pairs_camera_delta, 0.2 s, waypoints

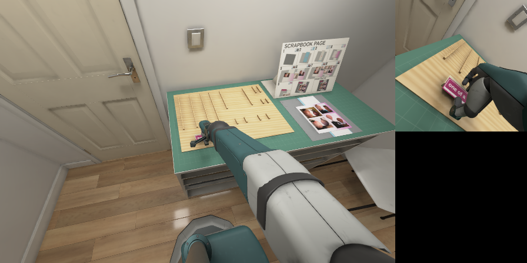R 31 27 650, -1 55 83, -19 -82 54, 21, tips 16 21 106, 17 73 107, 6 43 74. Base. Head 77 55. Camera 576, 0 -57 -82

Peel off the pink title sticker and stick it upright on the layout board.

position x=+0 y=+4 z=+6 rotation rx=+0.0 ry=-0.1 rz=+0.0 grip=+3 thumb thumb_x=+0 thumb_y=-2 thumb_z=+0 index index_x=-1 index_y=+2 index_z=+0 middle middle_x=+0 middle_y=+0 middle_z=+1 | base forward=+0 left=+0 turn_left=+0.0
